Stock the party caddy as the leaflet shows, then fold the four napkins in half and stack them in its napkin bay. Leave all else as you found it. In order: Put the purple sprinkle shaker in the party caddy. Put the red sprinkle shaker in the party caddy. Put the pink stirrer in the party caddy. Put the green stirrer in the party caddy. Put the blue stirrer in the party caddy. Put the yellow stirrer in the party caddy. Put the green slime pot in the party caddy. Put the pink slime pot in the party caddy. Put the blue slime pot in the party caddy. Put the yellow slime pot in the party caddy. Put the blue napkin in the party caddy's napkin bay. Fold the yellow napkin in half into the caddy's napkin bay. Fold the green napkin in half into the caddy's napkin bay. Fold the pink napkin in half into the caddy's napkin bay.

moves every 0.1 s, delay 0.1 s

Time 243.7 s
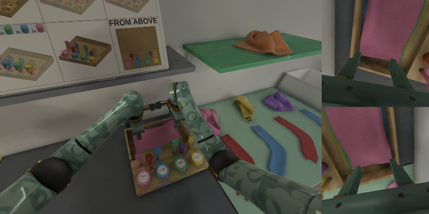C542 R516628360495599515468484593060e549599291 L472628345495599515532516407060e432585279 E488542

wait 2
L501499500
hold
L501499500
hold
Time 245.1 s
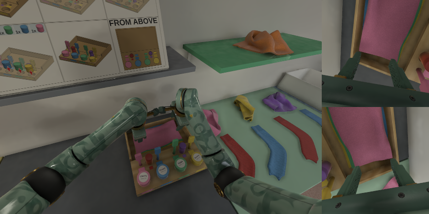C542 R519623355488594533469465588066e552608280 L474623339489594533531535412060e427590275 E488542

R505481488508500502504e512507491 L502480487508500503509
R505479488507500502500 L501478487507500503500e494500499
R505479488506500503505 L500479487506500503505
R506478489506500502500 L499478486505500502500
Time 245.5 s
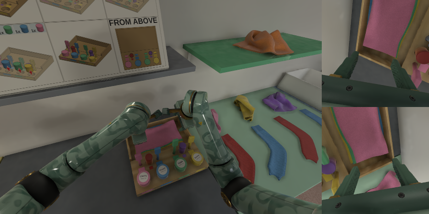C542 R521614349485589544471454584075e557611276 L474614333485589544529546416075e425591274 E488542

R507478489504500501506 L498478484504500502506e492493503
R508479489503500501500 L497478483503500502500e484480510
R509479489502500501507 L495478483502500501507e477468515
R511481488502500501500 L493480480501499501500e474461517
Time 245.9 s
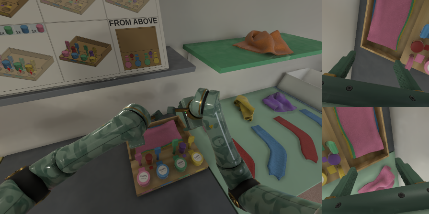C542 R524605345483586549472448581088e564610278 L473604326484585549528552419088e418584277 E488542

R513483488501500501506 L492483477501499501506e474456515
R516485488 L490486473499500500500e474453512
R518486487499499499506 L488487469498500500506e476452508
R518488487 L487489468497499500500e480454505
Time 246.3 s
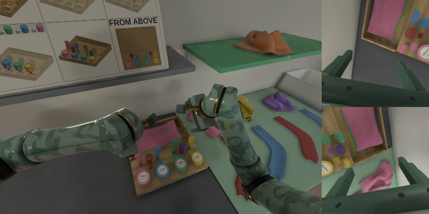C542 R531598339483585550472447580100e576606280 L469598314483585551528553420100e407564282 E488542

R519489487498500500506 L487489468497499500506e483459502
R520489487 L487489468e486469499
R520489488498500499504 L487489468498500500504
R517491489 L489490472
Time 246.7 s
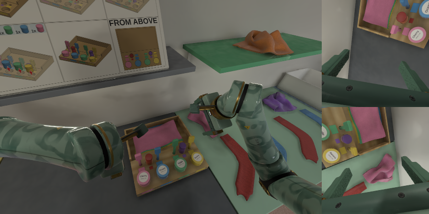C542 R540593333483586548471449581110e588601281 L463593300484586549528552419110e400550282 E488542

R513492491 L491492478498499500500
R507495495 L495496488
hold
hold
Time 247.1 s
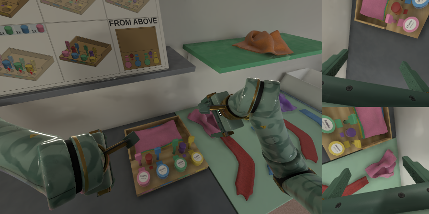C542 R543591331484586548471450581110e593598281 L461591294483586548529550419110e398545281 E488542

L500499500
hold
hold
hold
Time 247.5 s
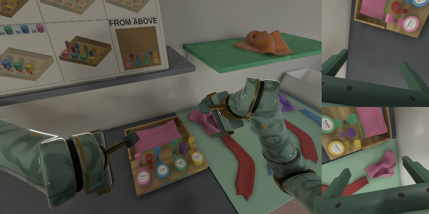C542 R543591331484586548471450582110e593598281 L461591295483587547529550418110e399545281 E488542

hold
hold
hold
hold
